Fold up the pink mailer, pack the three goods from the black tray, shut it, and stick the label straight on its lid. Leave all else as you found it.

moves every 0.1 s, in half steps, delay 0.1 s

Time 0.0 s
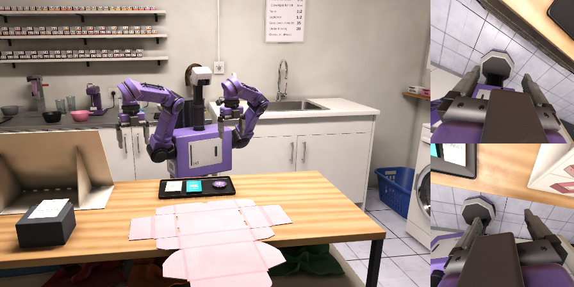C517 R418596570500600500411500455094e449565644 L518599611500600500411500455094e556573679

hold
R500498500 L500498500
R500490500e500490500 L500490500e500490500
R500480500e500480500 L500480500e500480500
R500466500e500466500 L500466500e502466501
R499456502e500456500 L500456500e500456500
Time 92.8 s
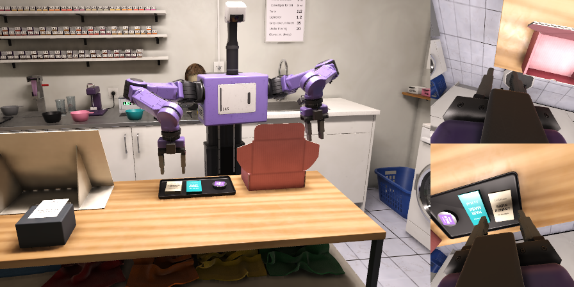C517 R459615542500600501400500497067e414546611 L598592569512599501401512489038e629532643

hold
hold
hold
hold
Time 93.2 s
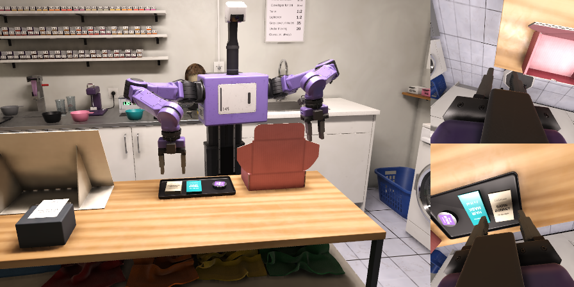C517 R459615542500600501400500497067e414546611 L598592569512599502401512489038e629532643

hold
L501498503
hold
hold
hold
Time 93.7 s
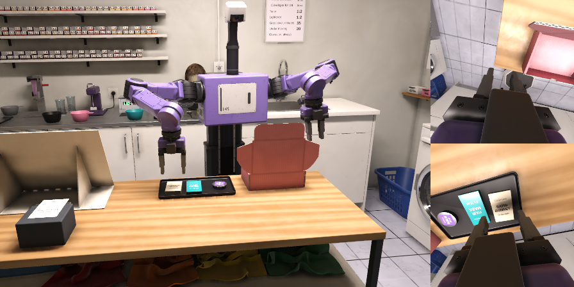C517 R459615542500600500400500497067e414546611 L598592569512599501401512489038e630531643

hold
R498536499
R498572499e504524493
R497594498e506532490
R498586499498500499500e505528491
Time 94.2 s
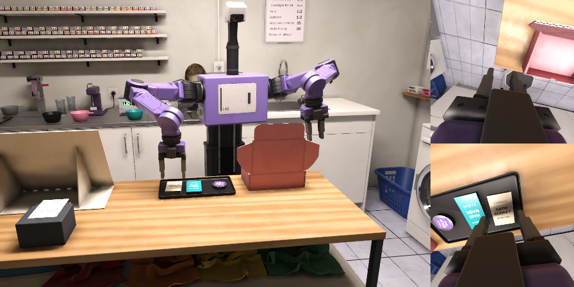C517 R459621542500600501400500497067e415547611 L598592569512599501401512489038e630531643

R500554500e504518493
R501528503e502508497
Re501504498
hold
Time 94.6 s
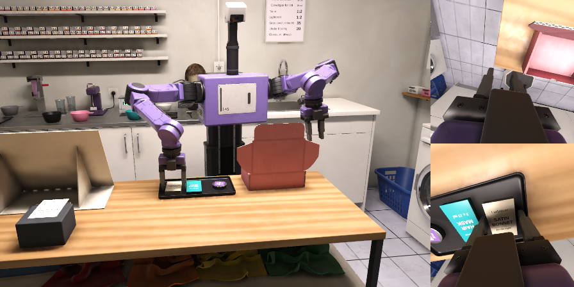C517 R459631542500600500400500497067e416551609 L598592569512599502401512489038e630532643

hold
R500498500500500500497
hold
hold
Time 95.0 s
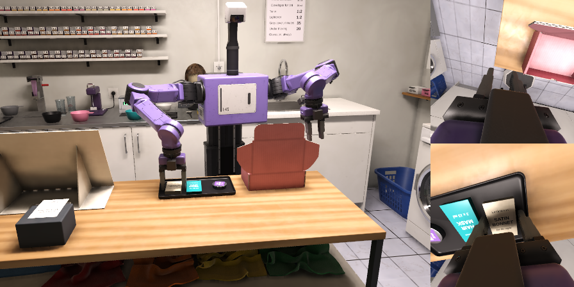C517 R459631542500600500400500497064e416551609 L598592569512599502401512489038e630532643

R500500500500500500497
hold
R500500500500500500497
R500500500
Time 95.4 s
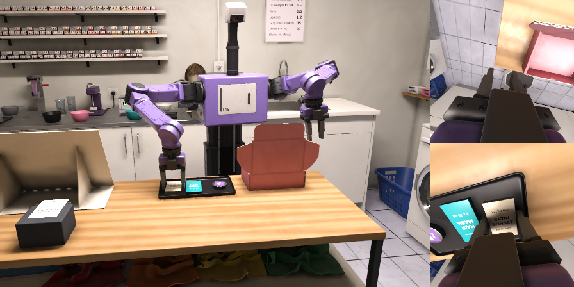C517 R459631542500600500400500497058e416551609 L598592569512599501401512489038e630532643

R500500500500500500497
hold
L500500500
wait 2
R502456501
R510414503
R542392510500498500500e503464502
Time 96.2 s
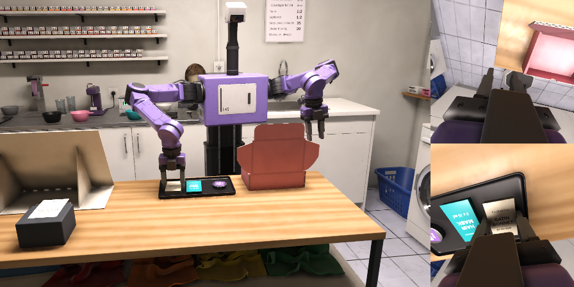C517 R459630542500600500400500497056e416551610 L598592569512599502401512489038e630532643

R580404521500496500500e518466489
R620434527500494500500e540470470
R645460532500494500500e559470458
R657478535502494501500e571472453
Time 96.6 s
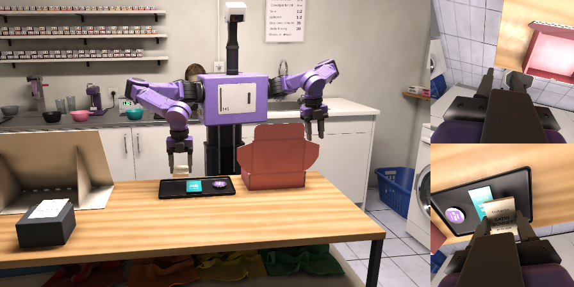C517 R469614544500600500400500495056e417545609 L598592569512599501401512489038e630531643

R663486538500492500500e584474449
R663488538500492500500e593478450
R664490536e603480453
R666494528501496498500e615484455
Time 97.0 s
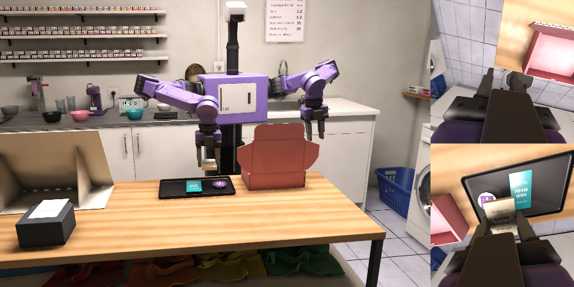C517 R495611550499600500400499491056e430541601 L598592569512599502401512489038e630531643

R665498521e627490460
R667502515e639496467
R667504510e643508476
R667504510e650512487
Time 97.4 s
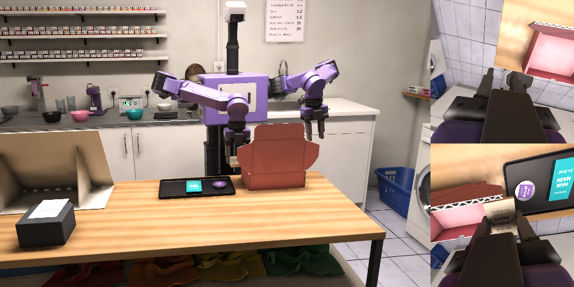C517 R522610554499600500401499489056e451538594 L598592569512599501401512489038e630531643

R666506508e655522499
R668504509e660528514
R659506508e658538526
R613502507
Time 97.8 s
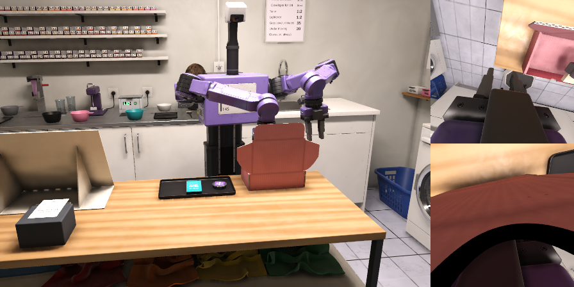C517 R550611556499600501401499489056e477541593 L598592569512599502401512489038e630531643

R561502503
R517500498
hold
hold
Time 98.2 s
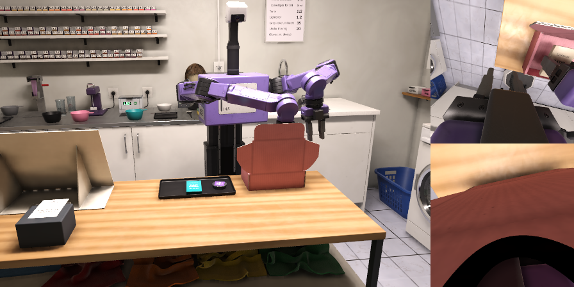C517 R565611557499600501401499489056e491545596 L599592569512599501401512489038e630531643

hold
hold
hold
R498532499
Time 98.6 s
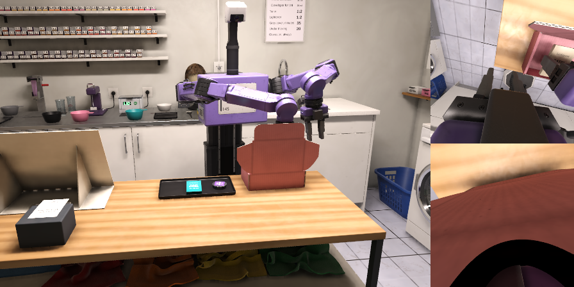C517 R564611557500600500401500489056e491545596 L598592569512599502401512489038e630531643

R499564497500498500500
R499594497
R501596498e507552500
R500580500
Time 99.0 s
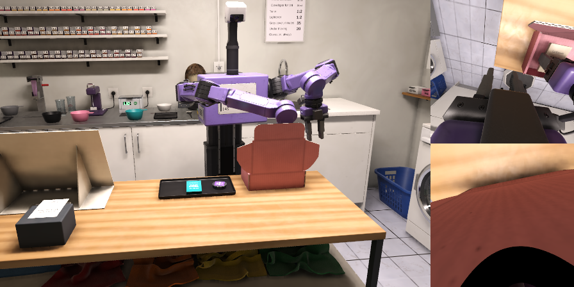C517 R564619557500600500401500488056e492549596 L598592569512599501401512489038e630531643

R499558502498500499500
R500530500
R500514500498500499511
R500504500
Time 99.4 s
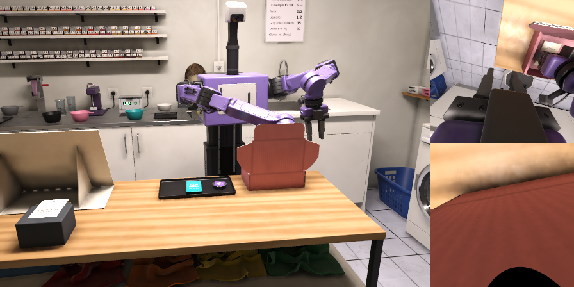C517 R564631557500600500401500488056e493555596 L598592569512599502401512489038e630531643

hold
hold
hold
R495452501
R488406505
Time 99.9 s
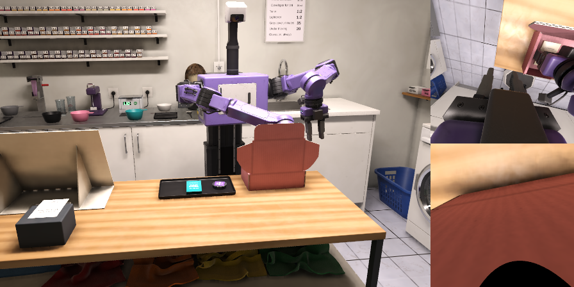C517 R564631557500600500401500488067e493555596 L598592569512599502401512489038e630531643

R475370504e458428490
R456370505500500500513
R415402500
R374438495e370446485
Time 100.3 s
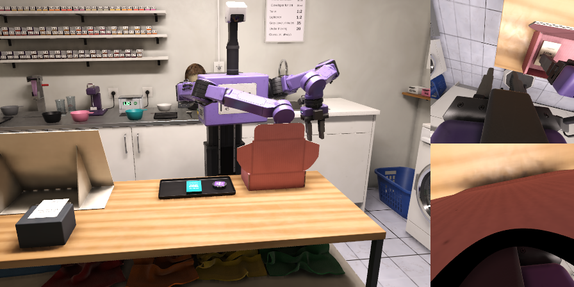C517 R561614557500600499401500488076e487545595 L599592569512599502401512489038e630531643

R343472493e347464489
R331486493e341478499
R328492494e343486512
R328496491e351494523
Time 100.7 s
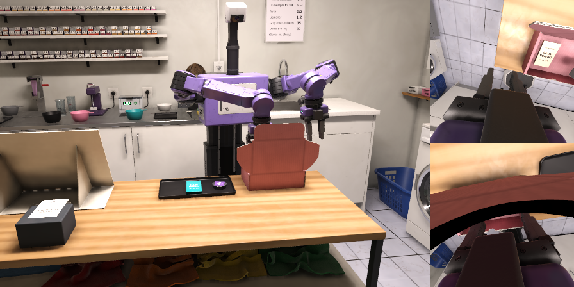C517 R539606556501600499401501488080e464537593 L598592569512599502401512489038e630532643

R330504483503502502500e363506530
R332514471e377518533
R337526455502504501500e396528533
R339534443502506501500e409534533
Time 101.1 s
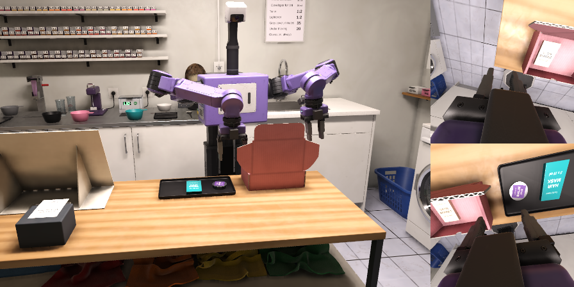C517 R512606553501600499401501489080e441538597 L598592569512599501401512489038e630531643

R341540436501506503500e428534530
R351538438501506503500e441536526
R392528455e461524519
R442514476
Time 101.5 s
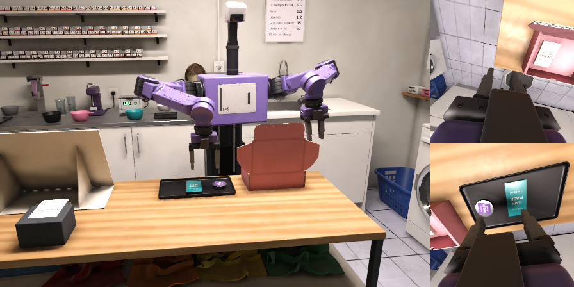C517 R486612543500600500400500492080e427543602 L598592569512599502401512489038e630531643

hold
hold
R502500501
hold
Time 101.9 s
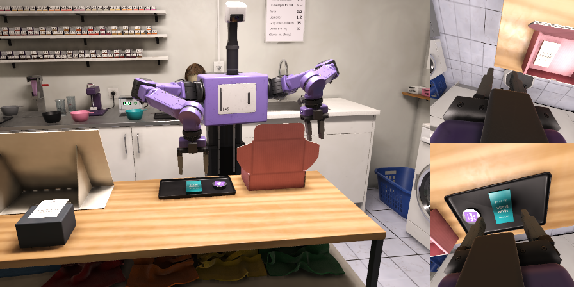C517 R478614540500600500400500493080e425545603 L598592569512599501401512489038e630531643

hold
hold
R500526500
R499552502
